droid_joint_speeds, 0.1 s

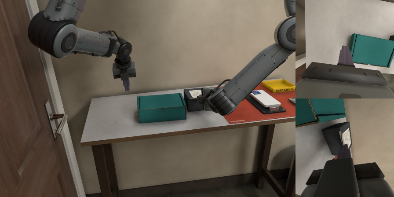R joints -14 2 -63 53 67 9 -54, 282 -71 88, 94 -6 -34, 34 -2 94, 0. L joints -21 36 -18 110 -26 -55 -125, 335 267 158, 34 -3 -94, -9 -100 0, 0. Torso joints 752. Base. Camera -668 272 565, 90 -9 -43, -13 -99 -7

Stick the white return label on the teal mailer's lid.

[-0.09, 0.15, -0.10, 0.41, 0.06, -0.13, -0.20, 1.00, 0.00, 0.00, 0.01, 0.00, -0.01, 0.00, 0.01, 1.00, 0.000, 0.000, 0.000, 0.00]
